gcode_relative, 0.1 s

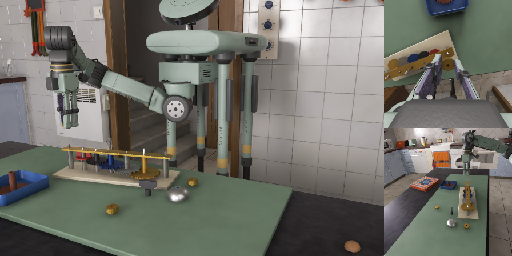R 680 -77 179, 0 0 -100, -1 -100 0, 28. Base. Camera 1258 811 395, -79 -57 -24, -58 81 0

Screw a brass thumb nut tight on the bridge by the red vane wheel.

G91 G1 X0.0 Y0.5 Z-9.9 A0.0 B0.0 C0.0 S1.4
